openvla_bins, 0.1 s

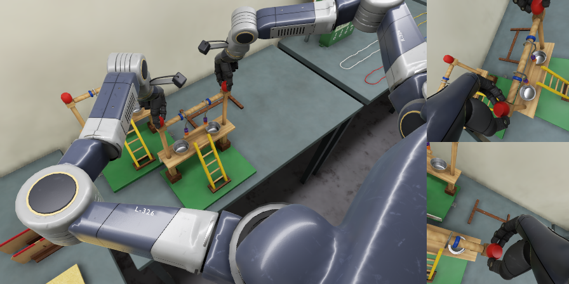R 40 -189 856, 10 75 65, -37 -58 72, 24, tips 14 25 124, 24 64 125, 6 64 125, -10 43 56, -22 42 51. L -159 -66 766, 0 76 64, -2 64 -76, 26, tips 16 -24 125, 25 -64 126, 6 -66 125, -10 -43 56, -22 -42 51. Base. Camera 951, -1 -59 -81

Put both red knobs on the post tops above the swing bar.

128 128 127 128 151 158 22 128 128 128 128 128 128 128 128 128 128 128 128 128 128 128 128 128 128 128 153 162 29 128 127 128 128 128 128 128 128 128 128 128 128 128 128 128 128 128 128
